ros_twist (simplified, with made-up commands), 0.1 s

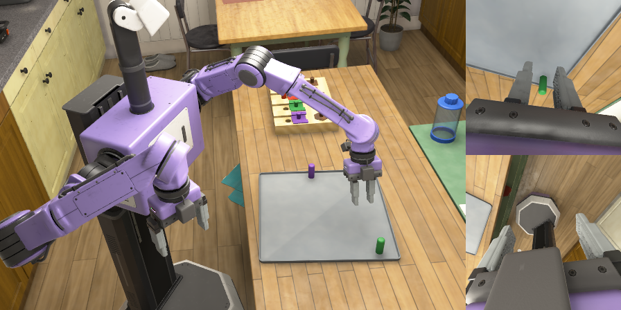R 375 -330 340, 0 0 -100, -41 -91 0, 94. L 643 159 105, 15 -23 -96, 82 57 -1, 33. Base. Camera 824 -863 1082, -39 68 -62, 89 45 -8

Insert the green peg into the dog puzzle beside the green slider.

right_twist: {linear: {x: 0.000, y: 0.000, z: 0.000}, angular: {x: 0.00, y: 0.00, z: 0.00}}
right_gripper: {position: 0.094}
left_twist: {linear: {x: 0.143, y: -0.161, z: -0.009}, angular: {x: -0.08, y: -0.09, z: 0.33}}
left_gripper: {position: 0.033}
cmd_vel: {linear: {x: 0.000, y: 0.000}, angular: {z: 0.00}}
